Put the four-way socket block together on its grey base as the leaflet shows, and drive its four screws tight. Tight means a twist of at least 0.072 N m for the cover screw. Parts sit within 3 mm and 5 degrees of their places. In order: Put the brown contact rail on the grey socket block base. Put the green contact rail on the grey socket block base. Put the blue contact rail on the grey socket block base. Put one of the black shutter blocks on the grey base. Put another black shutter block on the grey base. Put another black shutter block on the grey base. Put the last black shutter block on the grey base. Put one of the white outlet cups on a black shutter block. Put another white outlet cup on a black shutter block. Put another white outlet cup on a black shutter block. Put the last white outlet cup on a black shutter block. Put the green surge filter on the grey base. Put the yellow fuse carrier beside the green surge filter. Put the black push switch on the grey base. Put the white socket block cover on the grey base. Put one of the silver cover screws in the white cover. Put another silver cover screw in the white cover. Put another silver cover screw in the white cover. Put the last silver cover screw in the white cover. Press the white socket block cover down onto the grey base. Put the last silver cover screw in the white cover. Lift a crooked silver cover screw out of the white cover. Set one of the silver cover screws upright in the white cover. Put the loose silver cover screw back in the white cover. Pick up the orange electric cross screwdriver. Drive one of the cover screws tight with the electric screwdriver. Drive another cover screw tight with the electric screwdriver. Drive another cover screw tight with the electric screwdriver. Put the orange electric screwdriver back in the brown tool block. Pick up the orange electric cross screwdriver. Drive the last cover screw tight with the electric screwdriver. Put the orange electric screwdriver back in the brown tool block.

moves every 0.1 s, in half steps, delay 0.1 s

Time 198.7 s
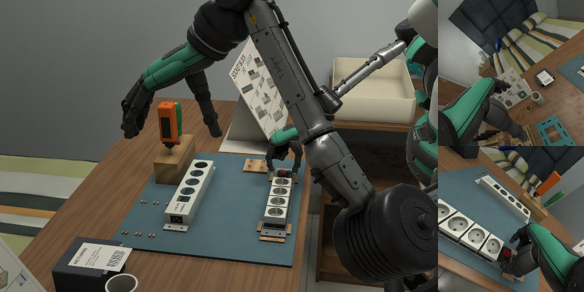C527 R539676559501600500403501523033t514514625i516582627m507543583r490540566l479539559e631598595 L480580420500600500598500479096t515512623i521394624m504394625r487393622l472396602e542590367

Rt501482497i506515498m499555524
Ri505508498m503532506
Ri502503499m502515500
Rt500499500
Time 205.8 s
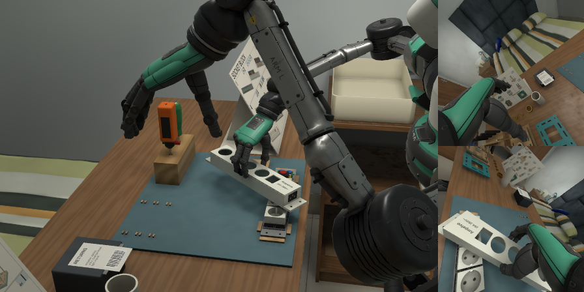C527 R517667545497600498425496434054t515512625i524581625m507581625r490542556l478542551e610599595 L480580421500600500598500478096t515512623i521394624m504394625r487393622l472396602e541590368

R517496496498446501500
R516494497498446501500
R517496499497446500500
R514498499497448500500
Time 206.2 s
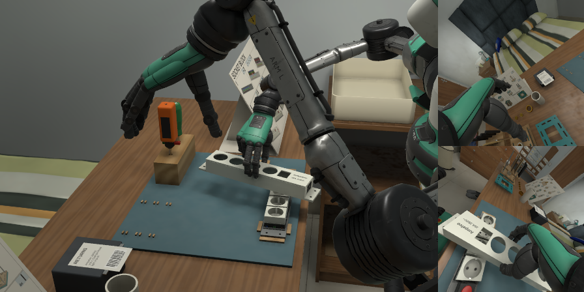C527 R521667545497600496455495411054t515512625i524581625m507581625r490542556l478542551e608599594 L480580421500600500598500478096t515512623i521394624m504394625r487393622l472396602e542590367

R514498499497448500500
R514498499499446498500
R514496499500446500500
R513496497500448500500e461500488
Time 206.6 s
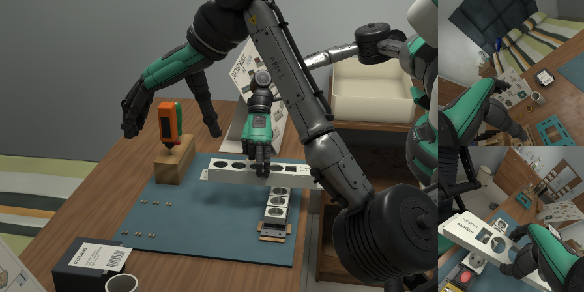C527 R524666544499600493490493401054t515512625i524581625m507581625r490542556l478542551e602601593 L480580421500600500598500479096t515512623i521394624m504394625r487393622l472396602e542590367

R514498499499448498500e463500487
R513498500499448498500e458502483
R512498498499448498500e459504482
R513498497499448498500e458502480
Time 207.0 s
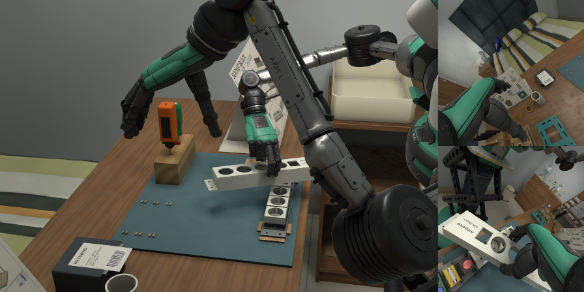C527 R526666544501600492527492404054t515512625i524581625m507581625r490542556l478542551e594602590 L480579421500600500598500479096t515512623i521394624m504394625r487393622l472396602e541590368

R513500497499446498500
R512498498499446498500
R510500497500448497500
R510500497500448497500
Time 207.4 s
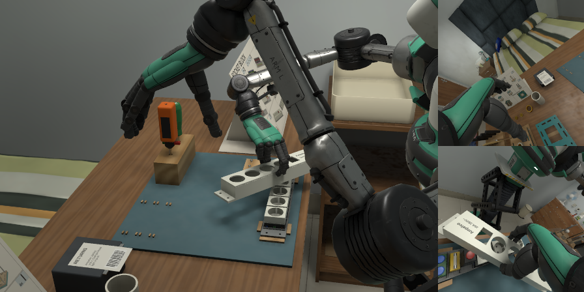C527 R529666543505600492560490420054t515512625i524581625m507581625r490542556l478542551e587603586 L480580421500600500598500479096t515512623i521394624m504394625r487393622l472396602e541590368

R510500497500448497500
R512500498499448498500e467496478
R512502498500448497500e469494479
R510502497500450497500e472496479
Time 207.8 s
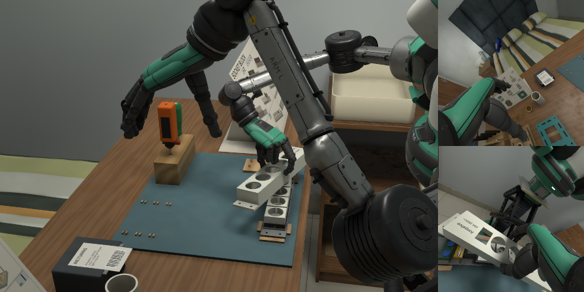C527 R531666543509599494584489447054t515512625i524581625m507581625r490542556l478542551e580603582 L480580420500600500598500479096t515512623i521394624m504394625r487393622l472396602e541590368

R510504497500454497500e476500481
R506508498500464497500
R504512499500476497500
R504512499500488500500
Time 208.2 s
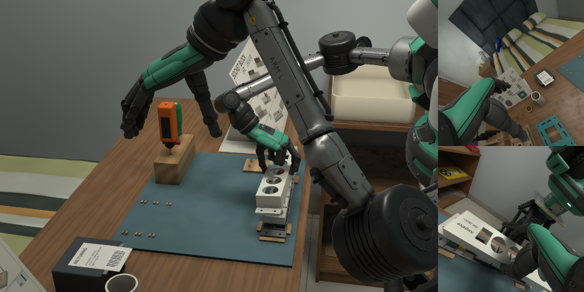C527 R533668542512599497596487474054t515512625i524581625m507581625r490542556l478542551e575603578 L480580420500600500598500478096t515512623i521394624m504394625r487393622l472396602e541590368

R503506500t504538490m499482496r500501500
hold
R500498500
hold
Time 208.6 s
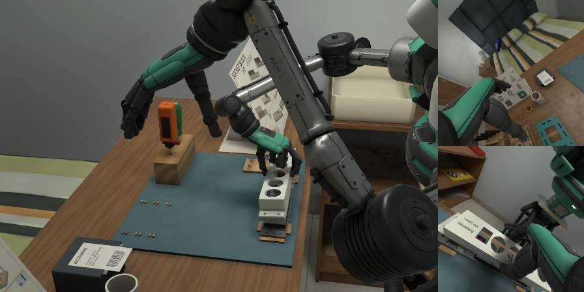C527 R533669542512599497597488477054t516512625i524581625m506581625r490543556l478542551e574603578 L480580421500600500598500479096t515512623i521394624m504394625r487393622l472396602e541590367

R500498500502500499500
R499498498502498496500
R496496498504496492500e483492486
hold
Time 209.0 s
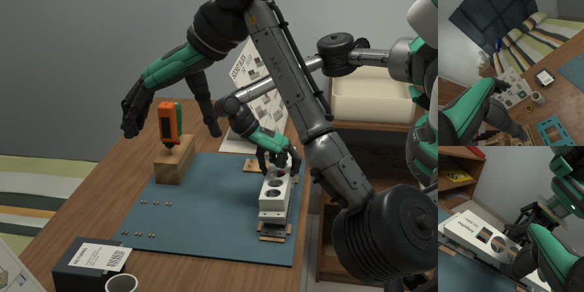C527 R533669542514599498596486478053t516512625i524581625m506581625r490543556l478542551e574603577 L480580421500600500598500479096t515512623i521394624m504394625r487393622l472396602e541590367

hold
hold
hold
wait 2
R500502500499498498500
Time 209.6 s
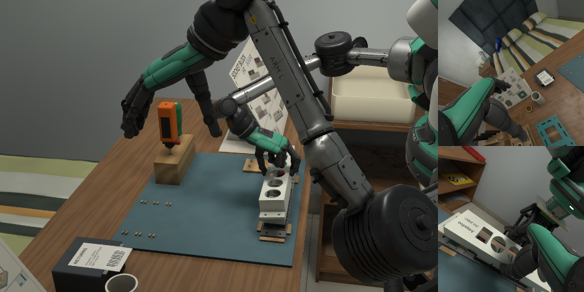C527 R533669542516599499596484478053t516512625i524581625m506581625r490543556l478542551e572602576 L480579421500600500598500479096t515512623i521394624m504394625r487393622l472396602e541590368

R500506500t502537490i499481497
R500514500
R500518500
R504514499
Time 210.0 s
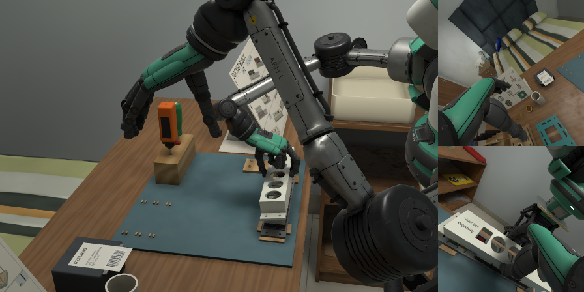C527 R533670542517599498596483479053t516512624i524581625m506581625r490543556l478542551e572603575 L480580420500600500598500479096t515512623i521394624m504394625r487393622l472396602e541590368

R507508499
R510510500504500507500
R512514498504500515500
R509516498505500519500
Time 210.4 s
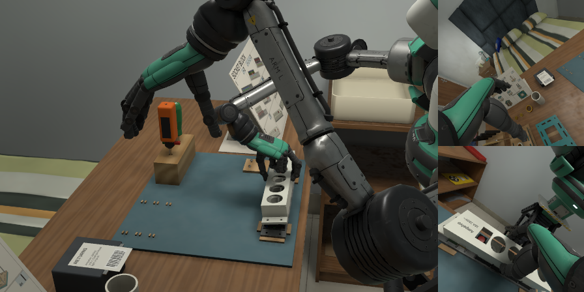C527 R534673542515599499597485479053t516512624i524581625m506581625r490543556l478542551e572604576 L480580420500600500598500479096t515512623i521394624m504394625r487393622l472396602e541590368

R506514498502500519500
R503508500502500512500
hold
hold
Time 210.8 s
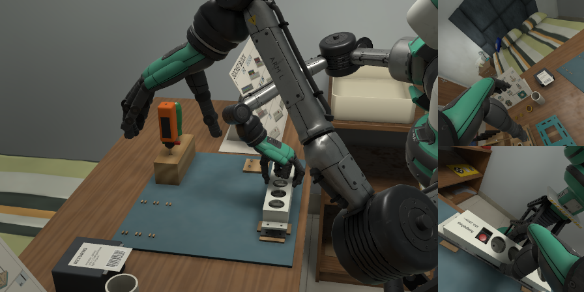C527 R535676542504600502598497479053t516512624i524581625m506581625r490543556l478542551e576604579 L480580421500600500598500478096t515512623i521394624m504394625r487393622l472396602e541590368

hold
R500502500
R500508500497502500500
R502514499
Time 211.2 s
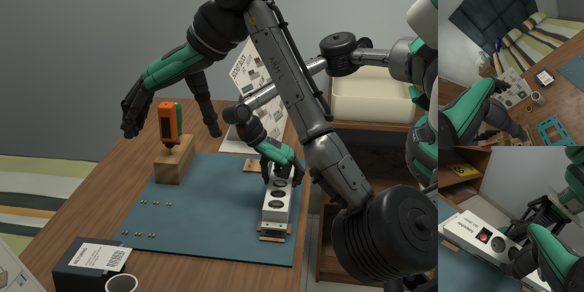C527 R535676542504600502598497479053t516512624i524581625m506581625r490543556l478542551e576604579 L480580420500600500598500479096t515512623i521394624m504394625r487393622l472396602e541590368

R500516500
R500518500
R500516500e496500495
R502510499
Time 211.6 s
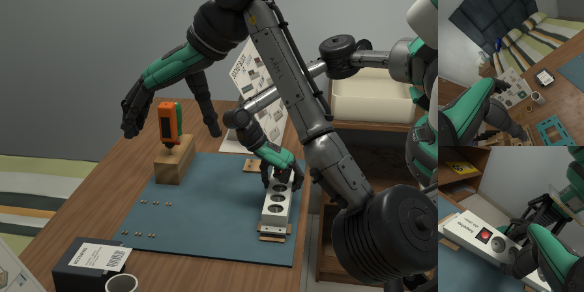C527 R535680542504600501597497478053t516512624i524581625m506581625r490543556l478542551e576606579 L480580421500600500598500479096t515512623i521394624m504394625r487393622l472396602e541590368

hold
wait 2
R500500500
Rt500519497i499491499m499491498
Rt500499500i500499500m500499500
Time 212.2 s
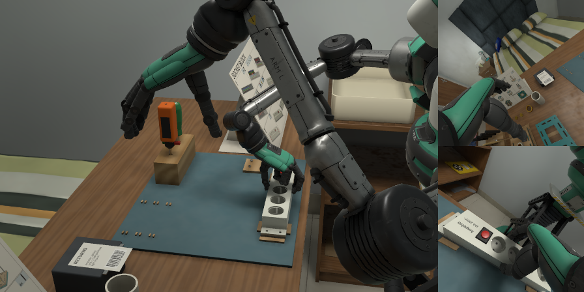C527 R535681542504600501597497478054t516512624i524581625m506581625r490543556l478542551e576605578 L480580420500600500598500479096t515512623i521394624m504394625r487393622l472396602e542590367

Ri500501500m500501500
Rt500499500i500502500m500502500
Rt500499500i500502500m500502500
Rt500499500i500503500m500503500
Rt500492500i500508500m500508500r500498503l500499503
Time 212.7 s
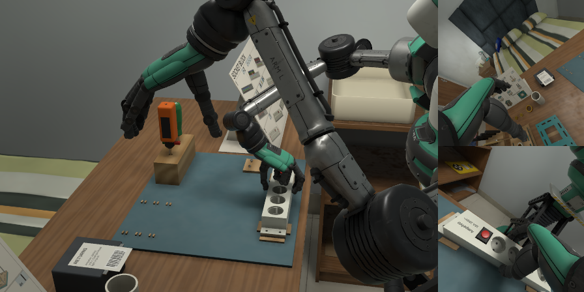C527 R535681542504600501598497478060t516509624i524584625m506584625r490543556l478542551e576605578 L480580420500600500598500479096t515512623i521394624m504394625r487393622l472396602e542590367

Ri500508500m500508500r500497504
Rt499495500i500504500m500504500r500498506l501498506
Rt499499500r500500504
R500496500r500500503l500500503
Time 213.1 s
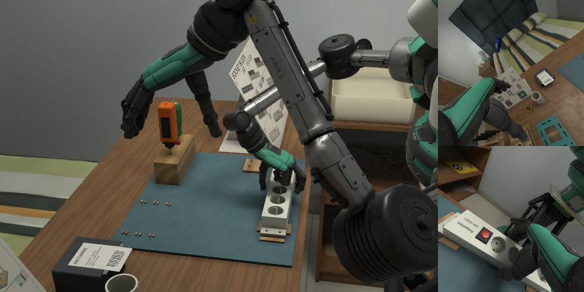C527 R535681542504600501598497478074t515502624i524591625m506591625r490540561l478540556e576605578 L480580420500600500598500479096t515512623i521394624m504394625r487393622l472396602e542590367

R500490500t500501500r500500502l500500502
R500488500r500500502
R500492500r500500502
Rr500500502l501500501
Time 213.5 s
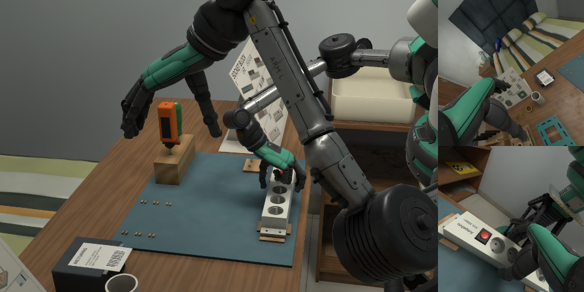C527 R535679542504600501598497478073t515502624i524591625m506591625r490541564l478539558e576605579 L480580420500600500598500479096t515512623i521394624m504394625r487393622l472396602e542590367

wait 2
Ri499500500m500499500
Rt500497500i498504500m499487497
Rt500491500i495510500m499465482
Rt500487499i494511499m500460463
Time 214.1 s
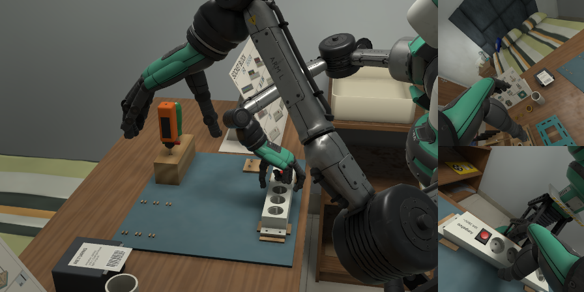C527 R535679542504600501598497478072t515501624i522594626m506582623r490541566l479539559e576605579 L480580420500600500598500479096t515512623i521394624m504394625r487393622l472396602e542590367

Rt500489498i494509498m501467456
Rt500496499m501483468
hold
Rm500499495
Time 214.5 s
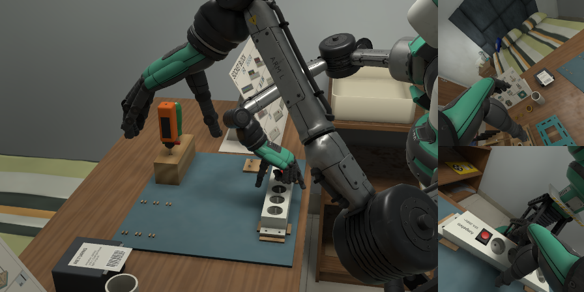C527 R535679542504600501598497478072t515488623i516606624m506544577r490541566l479539559e576605579 L480580421500600500598500479096t515512623i521394624m504394625r487393622l472396602e542590367

hold
R503488500t500510502i499495502
R500472500t500516502i499489502
R498464504500506500500t500515498i500489501
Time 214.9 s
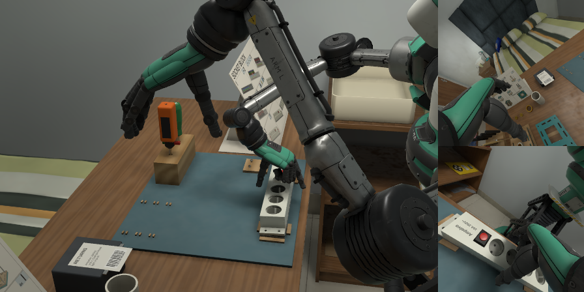C527 R535678542504600501598497478064t515493624i515602625m506543574r490541566l479539559e576604579 L480580420500600500598500479096t515512623i521394624m504394625r487393622l472396602e542590367

R498466510500518500500t500510494i500488497
R498476520500536500500t500509488i500489491
R495486528500552500500t501510485i501488484
R494494536500564500500t501510488i501490486e539494528
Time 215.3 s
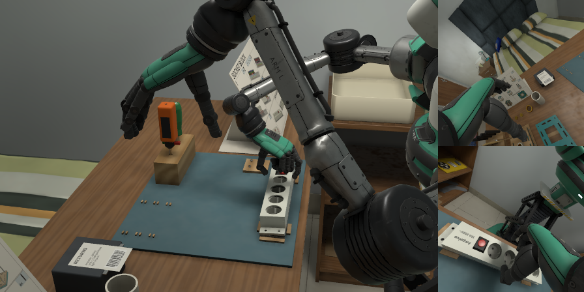C527 R534672544503600500592497462038t515511616i515584619m506543574r490541566l479539559e579602581 L480580420500600500598500478096t515512623i521394624m504394625r487393622l472396602e542590367

R492500540500570500500t501512494i501490492e541494528
R492502540500572500500t501510498i501490498
R493504539500572500500t501510499i501489499
R492504538500572503500t500499499i500499499
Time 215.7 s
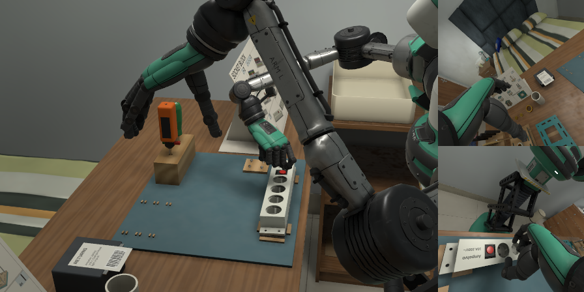C527 R533672552504600499564497423018t517524607i517570608m506543574r490541566l479539559e587602586 L480580421500600500598500479096t515512623i521394624m504394625r487393622l472396602e542590367

R491506539500572503500t500499499i500500499m500500497r500500497l500500498
R492508540501572502500t500497500i501497500m500500501r500499500l500500501
R493508539500572500500t500502500m500500501r500500501l500500501e556492521
R492508538501572502500t500504500
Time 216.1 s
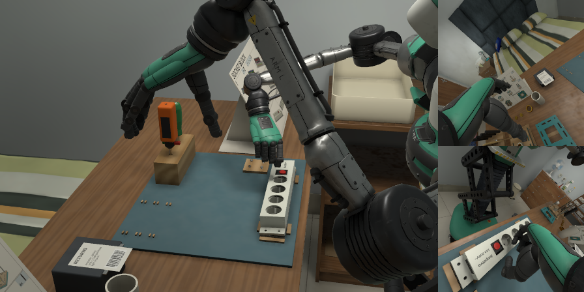C527 R531673560502600498519498402016t517524606i518567607m506543574r490540565l479539559e598602591 L480580421500600500598500478096t515512623i521394624m504394625r487393622l472396602e542590367

R492508538501572502500i500499500
R492508538501572502500t500501500
R492508538501572502500t500501499i500497499m500500499r500500499l500500499
R492510538501572502500t500501500i499500500m500501500r500499500l500499500
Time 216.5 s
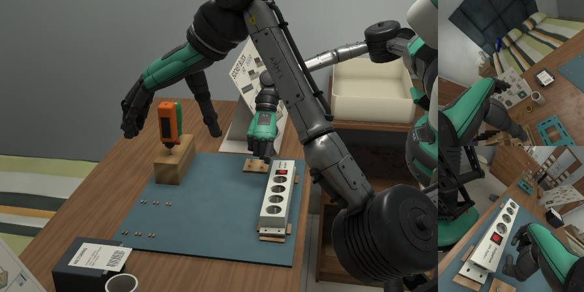C527 R529675568501600498469499405011t517528606i518565607m506543574r490540566l479539560e610601594 L480580420500600500598500479096t515512623i521394624m504394625r487393622l472396602e541590368

R492510540501572502500i500499500r500499500
R491510539501572502500t500502500i500498500m500500498r500500498l501500498
R492512538501572502500t501501500i500500501m500500501r500501500l501500500
R492516538501572502500i500501500m500500501
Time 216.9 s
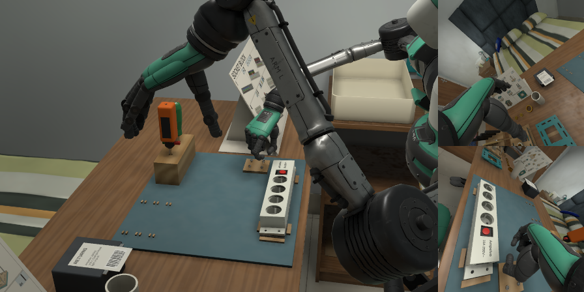C527 R527677576500600499426499432009t517530606i518563607m506544573r490540565l479539559e620600595 L480580421500600500598500479096t515512623i521394624m504394625r487393622l472396602e541590368

R492518538503570500500l500500501
R491520533503564500500
R493524526501554502500
R495532519500538500500
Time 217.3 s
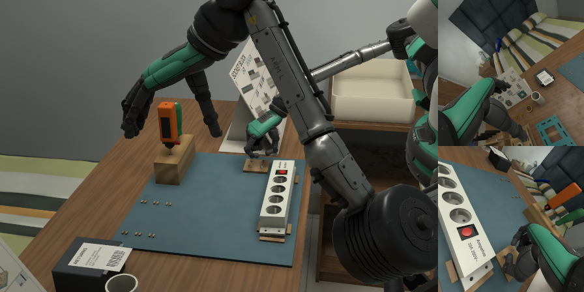C527 R526681583500600500404500473009t518530606i518564607m506544574r490541566l479539560e625599595 L480580421500600500598500479096t515512623i521394624m504394625r487393622l472396602e541590368

R499538508
R500532503
hold
hold
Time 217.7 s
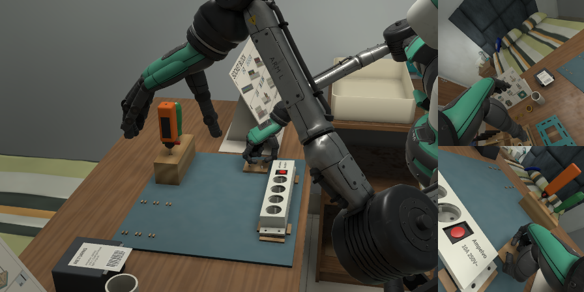C527 R526687585500600499401500484009t518530606i518564607m506544574r490541566l479539560e624601595 L480580421500600500598500479096t515512623i521394624m504394625r487393622l472396602e541590368

R500500500
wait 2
R500504503
R500510503500502500500
R501514502
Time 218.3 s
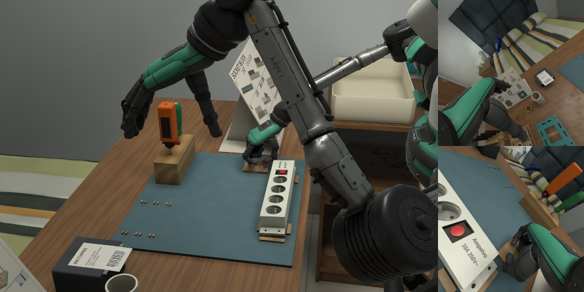C527 R526688585500600500401500484009t518530606i518564607m506544574r490541566l479539560e623601595 L480580420500600500598500479096t515512623i521394624m504394625r487393622l472396602e541590368

R500514500
R500510500
Re493494501
hold
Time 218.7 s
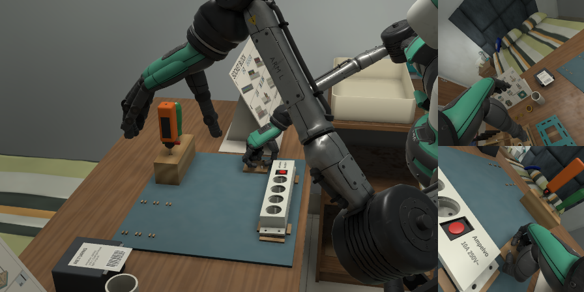C527 R526690585500600499401500485009t518530606i518564607m506544574r490541566l479539560e622601595 L480580420500600500598500479096t515512623i521394624m504394625r487393622l472396602e541590368

R497496500500500500500t500502500i500498500
R502500499t499505500i500495500
hold
Rt500503500i501495500
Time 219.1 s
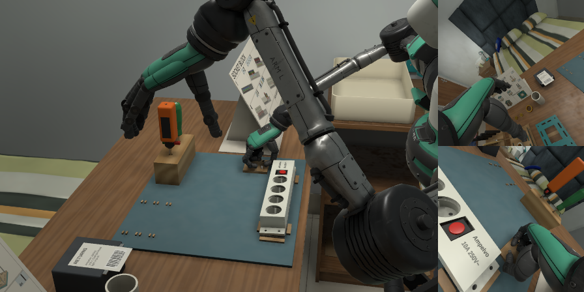C527 R526691585500600499401500485006t518532606i518562608m506544574r490541566l479539560e621601595 L480580420500600500598500478096t515512623i521394624m504394625r487393622l472396602e542590367

Ri500495500
Rt500501500i500495500
Rt500502500i500495500
Rt500503500i501495500
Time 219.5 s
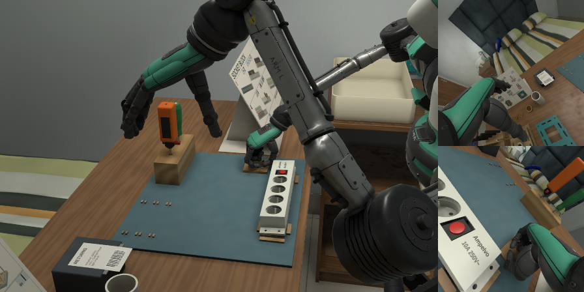C527 R526691585500600499401500485000t517535606i518556608m506544574r490541566l479539560e622601595 L480580420500600500598500479096t515512623i521394624m504394625r487393622l472396602e542590367

Rt500501500i500498500
Rt500501499i500498498m500500499l500500499
Rt501502498i501497497m500500497r500500497l500500498
Rt501504498i501496498l501500497
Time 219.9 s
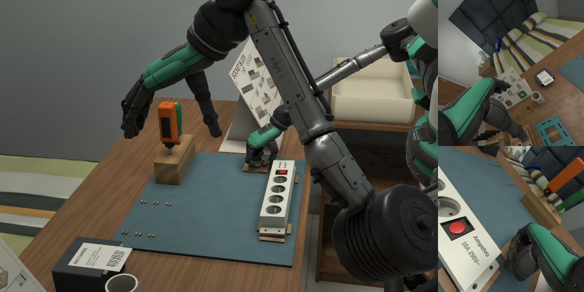C527 R526690585500600499401500485000t517535607i519554608m506544574r490541566l479539559e622601595 L480580420500600500598500479096t515512623i521394624m504394625r487393622l472396602e542590367

Rm500500497r500500497
Rt500504498m500500497r500500497l501501497
Rm500500497
Rm500500497r500501498
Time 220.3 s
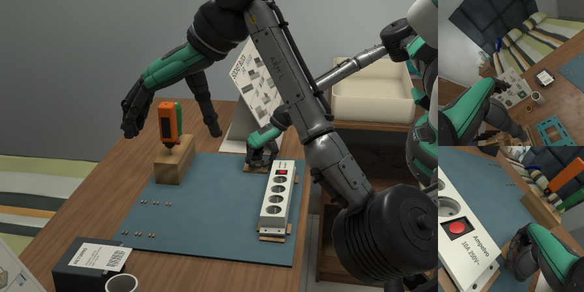C527 R526691585500600499401500485000t518535607i519554608m506544570r490540562l479539556e622601595 L480580420500600500598500479096t515512623i521394624m504394625r487393622l472396602e542590367

R500498500r500501498l500501499
R500496500
R500490500
R500482500
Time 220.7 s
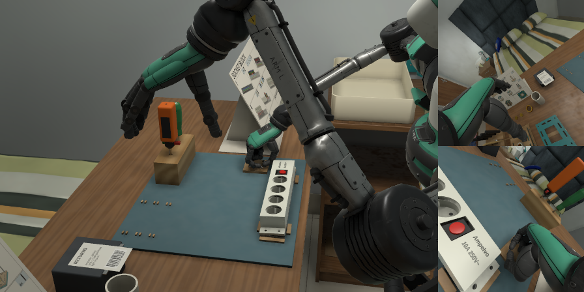C527 R526690585500600499401500485000t518535607i519554608m506544567r490541560l479541554e622600595 L480580421500600500598500479096t515512623i521394624m504394625r487393622l472396602e542590367

R500474500
R500468500
R504460499500502500500
R510448497500504500500
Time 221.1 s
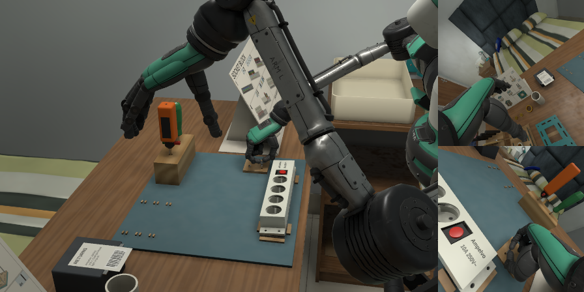C527 R526686585500600499401500485000t518535607i519554608m506544567r490541559l479541554e624600595 L480580421500600500598500479096t515512623i521394624m504394625r487393622l472396602e542590367

R526442491500514500500
R550446485500526500500
R570464481502538499500
R579486476500542500500
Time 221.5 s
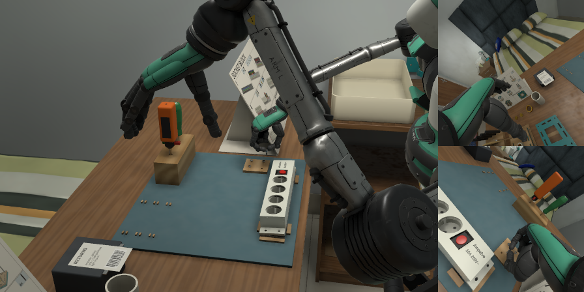C527 R531675584500600500400500494000t518535607i519554608m506544567r490541559l479541554e633597595 L480580421500600500598500478096t515512623i521394624m504394625r487393622l472396602e541590367

R569514480500538500500
R548542483500528500500
R528558490499516498500
R512556495
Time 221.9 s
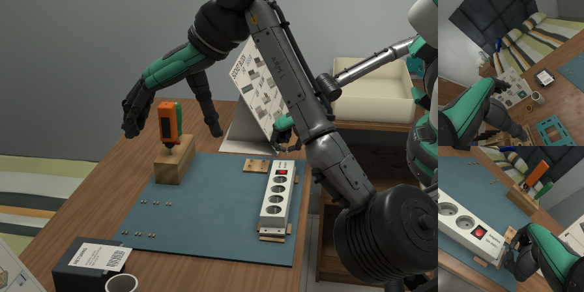C527 R544677579500600500402500520000t518535606i519554608m506544567r490541559l479541554e644595592 L480579420500600500598500479096t515512623i521394624m504394625r487393622l472396602e542590367

R503538500
R500518500
hold
hold
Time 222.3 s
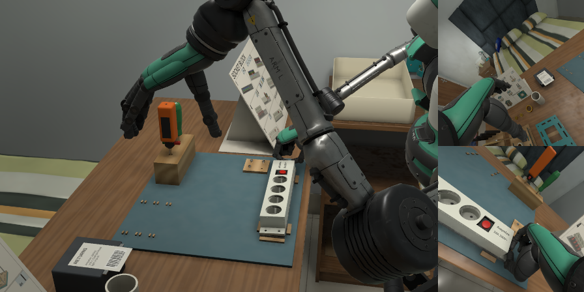C527 R546685579500600499402500522000t518535606i519554608m506544567r490541559l479541554e642596593 L480580421500600500598500479096t515512623i521394624m504394625r487393622l472396602e541590367

hold
R500502500
R500504500
R500506500
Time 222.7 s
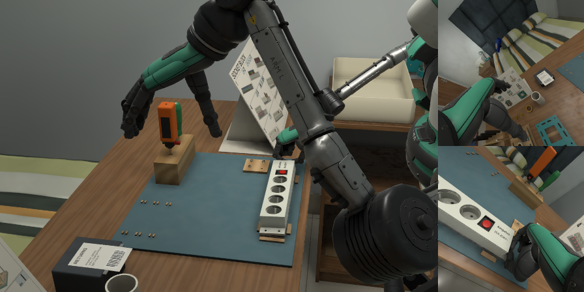C527 R546685579500600499402500522000t518535606i519554608m506544567r490541559l479541554e641596593 L480580421500600500598500479096t515512623i521394624m504394625r487393622l472396602e542590367

R500508500
hold
hold
hold
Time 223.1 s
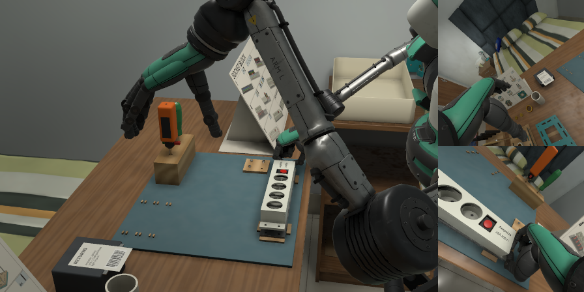C527 R546686579500600499402500522000t518535606i519554608m506544567r490541559l479541554e641596593 L480580420500600500598500479096t515512623i521394624m504394625r487393622l472396602e542590367

hold
hold
R500502500
hold
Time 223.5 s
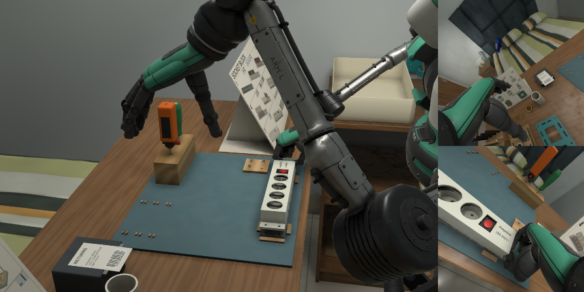C527 R546686579500600499402500522000t518535606i519554608m506544567r490541559l479541554e641596593 L480580420500600500598500479096t515512623i521394624m504394625r487393622l472396602e542590367

hold
R500502500
hold
hold
